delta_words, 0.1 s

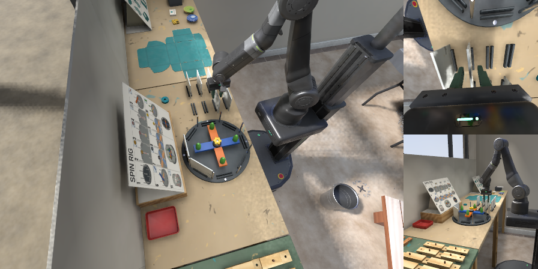R 99 819 687, 0 100 0, -97 0 -24, 32. Base. Camera 917, 2 88 47, 100 -2 0

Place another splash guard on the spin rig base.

R right 0 tipaway 0 close 32 B500500500
